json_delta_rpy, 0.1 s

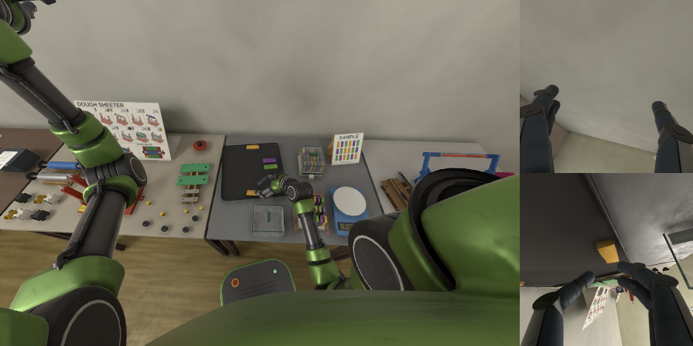R 477 -108 56, 30 68 -66, -89 46 7, 31, tips 0 -25 146, 12 24 147, -12 23 147. L 714 346 728, 94 17 28, 26 16 -95, 126, tips 0 75 145, 12 -74 147, -12 -74 147. Base. Head -14 57. Camera 102 -16 781, 53 -13 -84, -24 -97 0

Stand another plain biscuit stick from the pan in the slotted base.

{"right": {"position": {"x": 0.5, "y": 2.6, "z": -4.3}, "rotation": {"roll": -0.1, "pitch": -0.2, "yaw": 0.3}}}
